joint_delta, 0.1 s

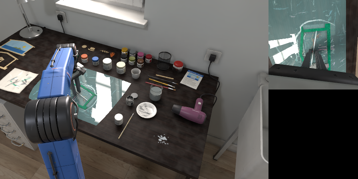R joints -34 10 100 0 71 -39, 781 273 13, 0 0 -100, -96 29 0, 19. Camera 167 -315 881, 64 25 -73, 39 -92 3

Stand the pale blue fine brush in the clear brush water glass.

R501500499500502499497
